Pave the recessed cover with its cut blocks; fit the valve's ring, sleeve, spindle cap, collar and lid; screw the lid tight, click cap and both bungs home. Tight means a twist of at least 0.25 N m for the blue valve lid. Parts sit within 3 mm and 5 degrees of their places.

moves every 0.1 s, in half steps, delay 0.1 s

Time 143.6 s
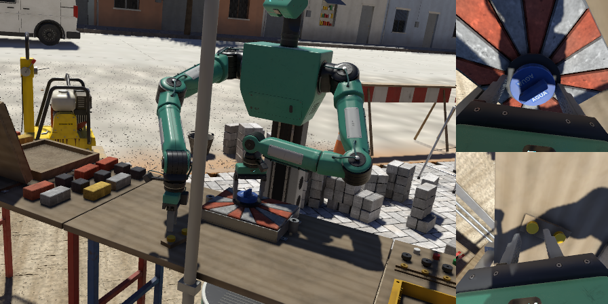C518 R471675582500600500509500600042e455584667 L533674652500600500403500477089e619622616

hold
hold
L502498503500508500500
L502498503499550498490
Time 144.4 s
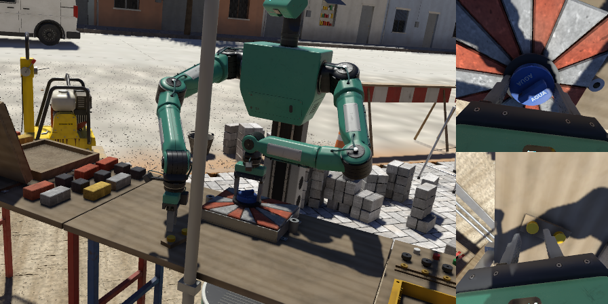C518 R471675581500600500509500600042e454584667 L533674652499600500410499544079e616615611

L505498504498620497500
L505498504498620497500
L505498504498618497500
L504498502498620497500e470444477
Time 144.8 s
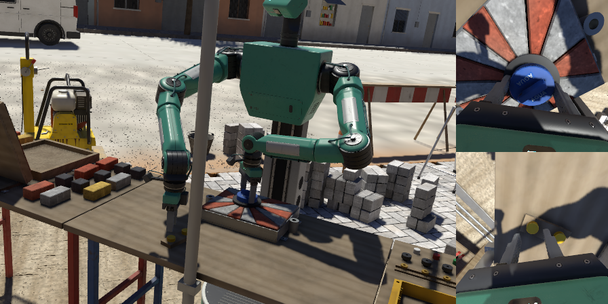C518 R471676582500600500509500600042e454584667 L533675653499600501478499597079e612604605

L504498502496620498500
L504498502496620498500
L506498501494620499500
L504496502494620499500e466446488
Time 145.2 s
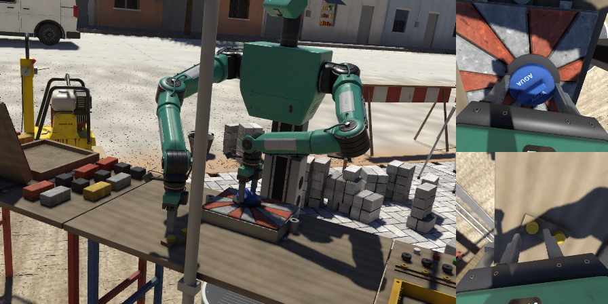C518 R471675582500600500509500600042e454584667 L533675653500600502562499578079e607594602

L503496500496618501500
L503496500496618501500
L503496500497618502500e471448495
L503496500498620501500
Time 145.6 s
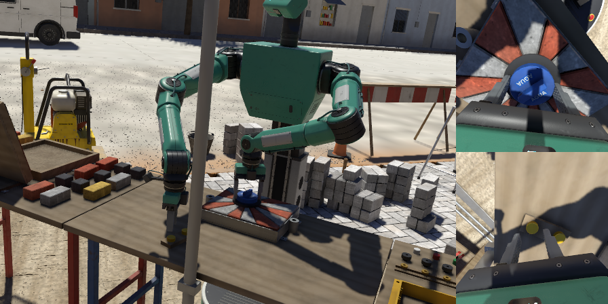C518 R471675582500600500509500600042e454584667 L533675653501600500600499500079e600583600

L500496500498620501500
L500496500498618501500
L500496500498610501500
L500496500498572501500
